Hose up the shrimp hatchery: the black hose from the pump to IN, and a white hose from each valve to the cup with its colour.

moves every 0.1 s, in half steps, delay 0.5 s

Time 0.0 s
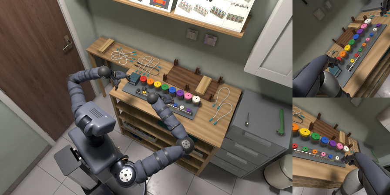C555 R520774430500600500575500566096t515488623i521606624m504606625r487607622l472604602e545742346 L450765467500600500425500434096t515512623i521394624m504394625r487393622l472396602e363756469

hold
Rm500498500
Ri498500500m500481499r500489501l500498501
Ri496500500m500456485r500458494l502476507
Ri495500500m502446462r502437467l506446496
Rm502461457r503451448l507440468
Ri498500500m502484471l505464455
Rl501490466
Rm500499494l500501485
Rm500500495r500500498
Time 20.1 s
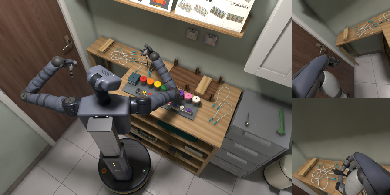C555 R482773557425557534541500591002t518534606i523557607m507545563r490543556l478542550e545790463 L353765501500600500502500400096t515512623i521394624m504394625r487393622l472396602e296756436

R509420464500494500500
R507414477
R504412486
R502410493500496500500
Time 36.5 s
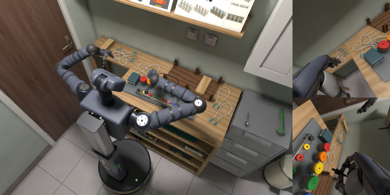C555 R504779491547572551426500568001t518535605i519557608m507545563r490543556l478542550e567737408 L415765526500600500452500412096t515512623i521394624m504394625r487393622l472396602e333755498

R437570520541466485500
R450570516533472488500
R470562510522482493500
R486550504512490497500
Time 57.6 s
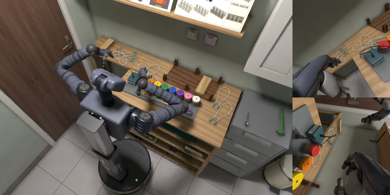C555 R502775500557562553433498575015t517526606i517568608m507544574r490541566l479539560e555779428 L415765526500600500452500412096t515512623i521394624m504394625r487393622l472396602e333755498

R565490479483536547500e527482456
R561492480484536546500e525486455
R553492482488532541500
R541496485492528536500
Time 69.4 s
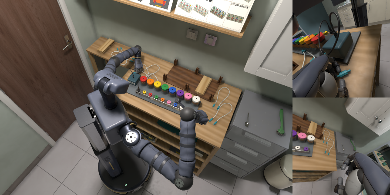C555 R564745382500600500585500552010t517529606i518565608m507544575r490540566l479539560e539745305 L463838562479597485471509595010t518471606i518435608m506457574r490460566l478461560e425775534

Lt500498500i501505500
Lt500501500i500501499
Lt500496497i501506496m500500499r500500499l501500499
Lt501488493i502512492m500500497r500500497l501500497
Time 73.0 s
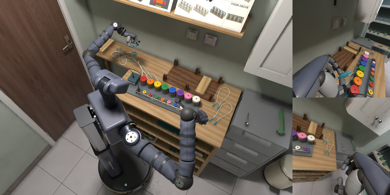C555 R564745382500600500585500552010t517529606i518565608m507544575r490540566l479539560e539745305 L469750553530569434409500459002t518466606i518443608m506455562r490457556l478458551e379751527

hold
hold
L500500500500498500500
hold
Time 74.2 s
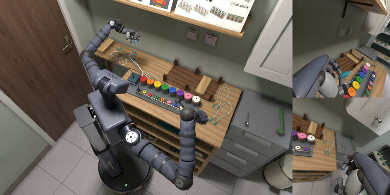C555 R564745383500600500585500552010t517529606i518565608m507544575r490540566l479539560e539745305 L471737550541564435416500446002t518466606i518443608m506455562r490457556l478458551e378750526

L512430496500488500500
L512430496500488500500
L515432497500486500500
L516432499502486499500
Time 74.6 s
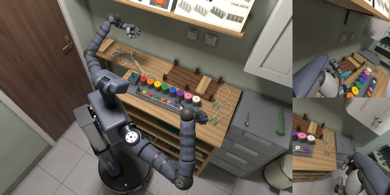C555 R564745382500600500585500552010t517529606i518565608m507544575r490540566l479539560e539744305 L474725550546564439420499440002t518466606i518443608m506455562r490457556l478458551e385749530

L515432497500486500500
L514430495500488500500t501492496
L514430495500488500500t501493497
L513436498500488500500
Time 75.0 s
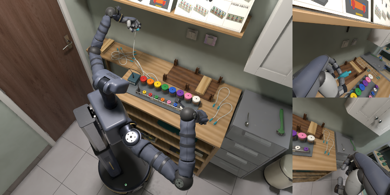C555 R564745382500600500585500552010t517529606i518565608m507544575r490540566l479539560e539744305 L477710549552564443427499432002t518466606i518443608m506455562r490457556l478458551e395744533

L512448499502490499500t501492496
L506464498502492499500t501493497e515468494
L502482499
hold
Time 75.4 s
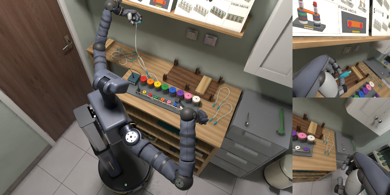C555 R564745382500600500585500552010t517529606i518565608m507544575r490540566l479539560e539744305 L480695549557564448433499426002t518466606i518443608m506455562r490457556l478458551e405736534

hold
hold
hold
hold
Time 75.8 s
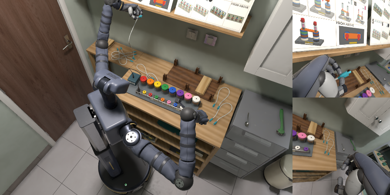C555 R564745382500600500585500552010t517529606i518565608m507544575r490540566l479539560e539744305 L482687549560564452438500422002t518466606i518443608m506455562r490457556l478458551e410729533

hold
hold
hold
hold
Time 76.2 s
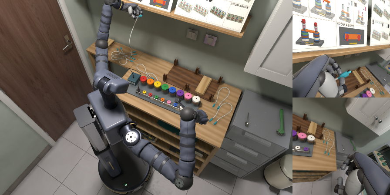C555 R564745382500600500585500552010t517529606i518565608m507544575r490540566l479539560e539744305 L482687549560564452438500422002t518466606i518443608m506455562r490457556l478458551e410729533

hold
hold
hold
hold
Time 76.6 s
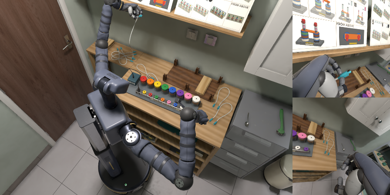C555 R564745382500600500585500552010t517529606i518565608m507544575r490540566l479539560e539744305 L482687549560564452438500422002t518466606i518443608m506455562r490457556l478458551e410729533

hold
hold
hold
hold
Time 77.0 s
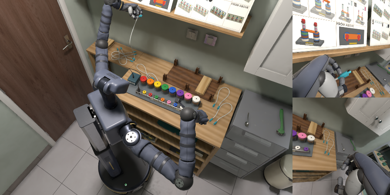C555 R564745382500600500585500552010t517529606i518565608m507544575r490540566l479539560e539744305 L482687549560564452438500422002t518466606i518443608m506455562r490457556l478458551e410729533

hold
hold
hold
hold
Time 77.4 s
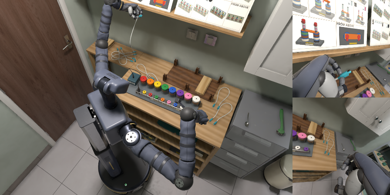C555 R564745382500600500585500552010t517529606i518565608m507544575r490540566l479539560e539744305 L482687549560564452438500422002t518466606i518443608m506455562r490457556l478458551e410729533

hold
hold
hold
hold
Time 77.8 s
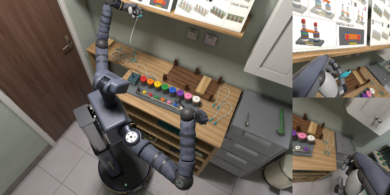C555 R564745382500600500585500552010t517529606i518565608m507544575r490540566l479539560e539744305 L482687549560564452438500422002t518466606i518443608m506455562r490457556l478458551e410729533

hold
hold
hold
hold
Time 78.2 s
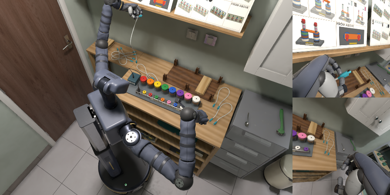C555 R564745382500600500585500552010t517529606i518565608m507544575r490540566l479539560e539744305 L482687549560564452438500422002t518466606i518443608m506455562r490457556l478458551e410729533

hold
hold
hold
hold
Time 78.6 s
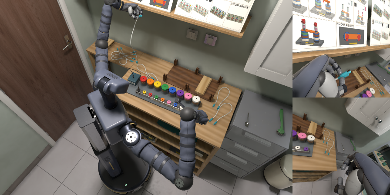C555 R564745382500600500585500552010t517529606i518565608m507544575r490540566l479539560e539744305 L482687549560564452438500422002t518466606i518443608m506455562r490457556l478458551e410729533

hold
hold
hold
hold
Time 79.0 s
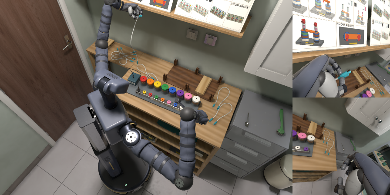C555 R564745382500600500585500552010t517529606i518565608m507544575r490540566l479539560e539744305 L482687549560564452438500422002t518466606i518443608m506455562r490457556l478458551e410729533

hold
hold
hold
hold
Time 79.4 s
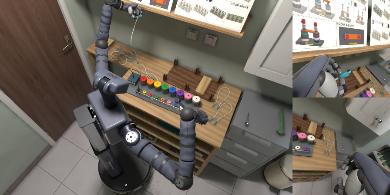C555 R564745382500600500585500552010t517529606i518565608m507544575r490540566l479539560e539744305 L482687549560564452438500422002t518466606i518443608m506455562r490457556l478458551e410729533

hold
hold
hold
hold
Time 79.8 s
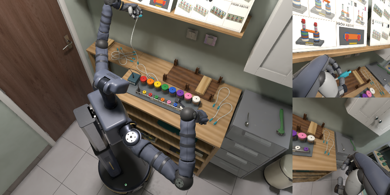C555 R564745382500600500585500552010t517529606i518565608m507544575r490540566l479539560e539744305 L482687549560564452438500422002t518466606i518443608m506455562r490457556l478458551e410729533

hold
hold
hold
hold
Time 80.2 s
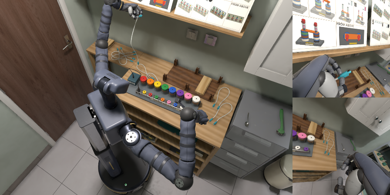C555 R564745382500600500585500552010t517529606i518565608m507544575r490540566l479539560e539744305 L482687549560564452438500422002t518466606i518443608m506455562r490457556l478458551e410729533

hold
hold
L506500481501506502500
L511500460502512503500
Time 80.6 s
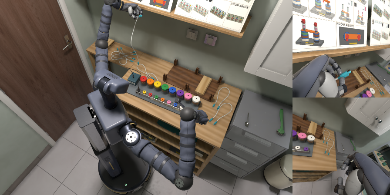C555 R564745382500600500585500552010t517529606i518565608m507544575r490540566l479539560e539744305 L482687549560564452438500422002t518466606i518443608m506455562r490457556l478458551e410729533

L517498440503518505500
L519498429505522507500t500493496
L521498422506526505500
L523500421506526505500
L521500422506526505500e522490497
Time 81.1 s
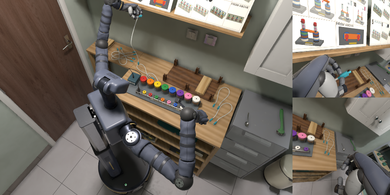C555 R564745383500600500585500552010t517529606i518565608m507544575r490540566l479539560e539744305 L483687545557565450434500425002t518466606i518443608m506455562r490457556l478458551e410729533

L521498422505526504500e522488497
L521498422505526504500e527488496
L523500421505526504500e531488496
L523500421506526505500
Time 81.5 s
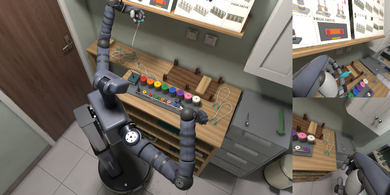C555 R564745382500600500585500552010t517529606i518565608m507544575r490540566l479539560e539744305 L487687529545570444422500437002t518466606i518443608m506455562r490457556l478458551e415728533

L523498421507524503500
L522498419507524503500
L520500420507526503500
L520500420507526503500
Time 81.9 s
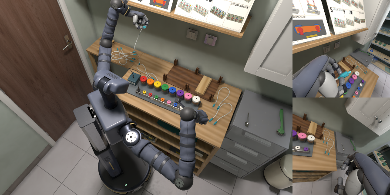C555 R564745382500600500585500552010t517529606i518565608m507544575r490540566l479539560e539744305 L491687512532573440412500453002t518466606i518443608m506455562r490457556l478458551e421725532

L523498421508526502500
L522498419508526502500
L522500419507526500500e540480480
L522502419507524500500
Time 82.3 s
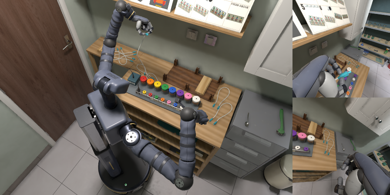C555 R564745382500600500585500552010t517529606i518565608m507544575r490540566l479539560e539744305 L495687497521577439405499467002t518466606i518443608m506455562r490457556l478458551e429722530

L520504420507524500500
L520506420507526500500t500493497
L523508421507526500500
L523510421507526500500
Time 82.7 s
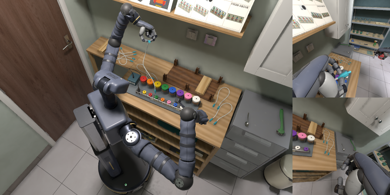C555 R564745382500600500585500552010t517529606i518565608m507544575r490540566l479539560e539745305 L500688478507581442401500489002t518466606i518443608m506455562r490457556l478458551e439718526

L522510419507524500500
L522512419506524498500
L520512420506524498500
L521516422506524498500e543490463
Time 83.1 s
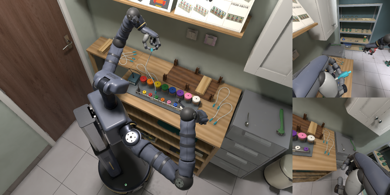C555 R564745382500600500585500552010t517529606i518565608m507544575r490540566l479539560e539745305 L503689463497584446400500505002t518466606i518443608m506455562r490457556l478458551e449715520

L521516422508524497500
L520518423507524495500
L517518427505524497500
L517516440503520498500
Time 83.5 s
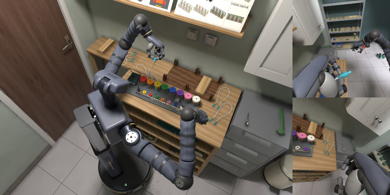C555 R564745382500600500585500552010t517529606i518565608m507544575r490540566l479539560e539745305 L508691446488587452403499523002t518466606i518443608m506455562r490457556l478458551e460713513

L514512456503514498500
L506508477
hold
hold
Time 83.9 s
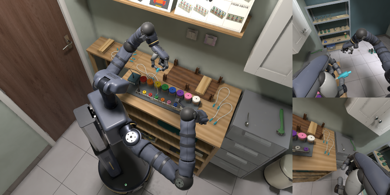C555 R564745382500600500585500552010t517529606i518565608m507544575r490540566l479539560e539744305 L512695429482589459409500540002t518466606i518443608m506455562r490457556l478458551e469711504

hold
hold
hold
hold
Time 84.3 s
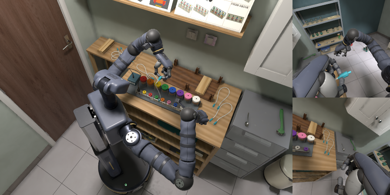C555 R564745382500600500585500552010t517529606i518565608m507544575r490540566l479539560e539744305 L514697421479590463412500548002t518466606i518443608m506455562r490457556l478458551e473712499

hold
hold
hold
hold
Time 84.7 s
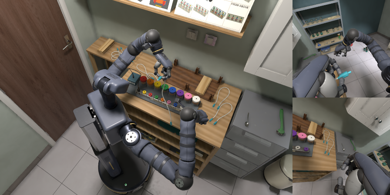C555 R564745382500600500585500552010t517529606i518565608m507544575r490540566l479539560e539744305 L514697422479590462412500548002t517466606i518443608m506455562r490457556l478458551e473712500

hold
hold
hold
hold
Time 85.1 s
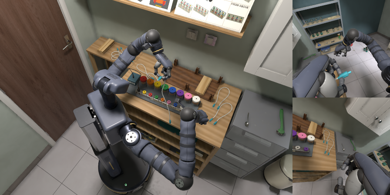C555 R564745382500600500585500552010t517529606i518565608m507544575r490540566l479539560e539744305 L514697422479590462412500548002t518466606i518443608m506455562r490457556l478458551e473712500

hold
hold
hold
hold
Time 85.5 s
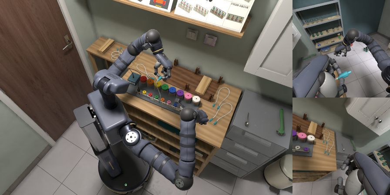C555 R564745382500600500585500552010t517529606i518565608m507544575r490540566l479539560e539744305 L514697422479590462412500548002t518466606i518443608m506455562r490457556l478458551e473712500

hold
hold
hold
hold
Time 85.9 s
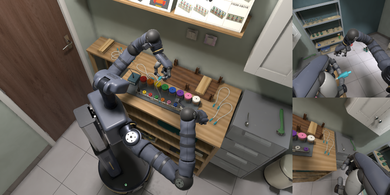C555 R564745382500600500585500552010t517529606i518565608m507544575r490540566l479539560e539744305 L514697422479590462412500548002t518466606i518443608m506455562r490457556l478458551e473712500

hold
hold
hold
hold
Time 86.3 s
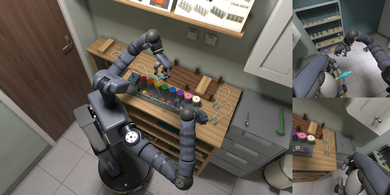C555 R564745382500600500585500552010t517529606i518565608m507544575r490540566l479539560e539744305 L514697422479590462412500548002t518466606i518443608m506455562r490457556l478458551e473712500

hold
hold
hold
hold
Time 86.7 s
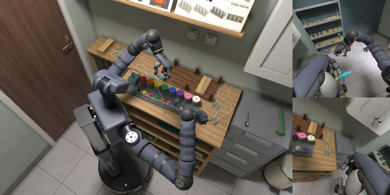C555 R564745382500600500585500552010t517529606i518565608m507544575r490540566l479539560e539744305 L514697422479590462412500548002t518466606i518443608m506455562r490457556l478458551e473712500

hold
hold
hold
hold
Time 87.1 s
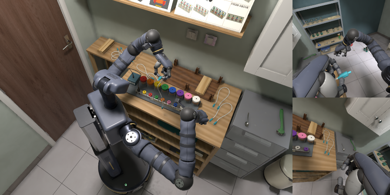C555 R564745382500600500585500552010t517529606i518565608m507544575r490540566l479539560e539744305 L514697422479590462412500548002t518466606i518443608m506455562r490457556l478458551e473712500

hold
hold
hold
hold
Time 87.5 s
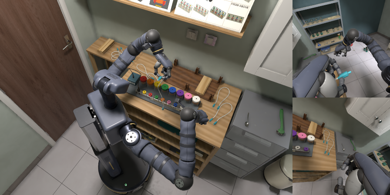C555 R564745382500600500585500552010t517529606i518565608m507544575r490540566l479539560e539744305 L514697422479590462412500548002t518466606i518443608m506455562r490457556l478458551e473712500

hold
hold
hold
hold
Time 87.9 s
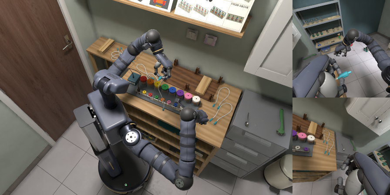C555 R564745382500600500585500552010t517529606i518565608m507544575r490540566l479539560e539744305 L514697422479590462412500548002t518466606i518443608m506455562r490457556l478458551e473712500

hold
hold
hold
hold
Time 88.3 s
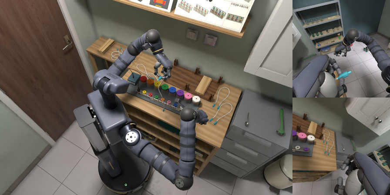C555 R564745382500600500585500552010t517529606i518565608m507544575r490540566l479539560e539744305 L514697422479590462412500548002t518466606i518443608m506455562r490457556l478458551e473712500

hold
hold
hold
hold
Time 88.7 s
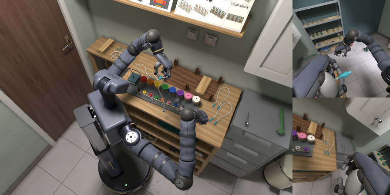C555 R564745382500600500585500552010t517529606i518565608m507544575r490540566l479539560e539744305 L514697422479590462412500548002t518466606i518443608m506455562r490457556l478458551e473712500

hold
hold
hold
hold
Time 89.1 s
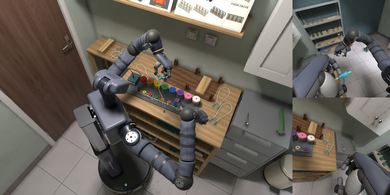C555 R564745382500600500585500552010t517529606i518565608m507544575r490540566l479539560e539744305 L514697422479590462412500548002t518466606i518443608m506455562r490457556l478458551e473712500

hold
hold
hold
hold
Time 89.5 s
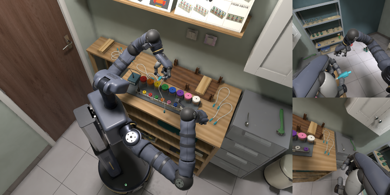C555 R564745382500600500585500552010t517529606i518565608m507544575r490540566l479539560e539744305 L514697422479590462412500548002t518466606i518443608m506455562r490457556l478458551e473712500

hold
hold
hold
hold
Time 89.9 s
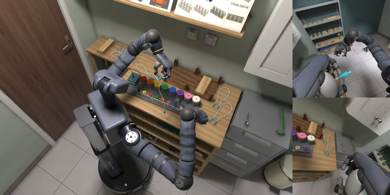C555 R564745382500600500585500552010t517529606i518565608m507544575r490540566l479539560e539744305 L514697422479590462412500548002t518466606i518443608m506455562r490457556l478458551e473712500

hold
hold
L488496511
L476494524
L465494534
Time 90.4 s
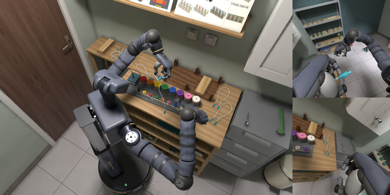C555 R564745382500600500585500552010t517529606i518565608m507544575r490540566l479539560e539744305 L514697422479590462412500548002t518466606i518443608m506455562r490457556l478458551e473712500

L461494539
L465494534e474500525
L474494525
L486496512
L495498503
